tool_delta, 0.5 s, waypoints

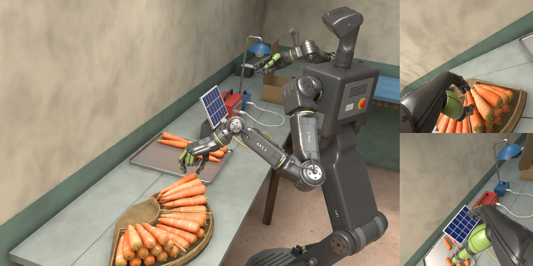R 324 526 1970, -82 49 -30, -21 24 95, 96, tips 15 -12 123, 21 106 124, 4 106 125, -13 107 122, -28 104 102. L 43 756 1381, -16 99 -6, 98 16 11, 33, tips 15 -23 124, 24 -71 125, 6 -71 126, -10 -40 66, -22 -39 59. Base. Camera 915, 4 41 91, 100 -9 0

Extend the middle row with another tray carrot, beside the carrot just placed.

R500500500500500500500 L617524490514500565500t499499500i500501500m500501500r500500500l500500499 B500500500
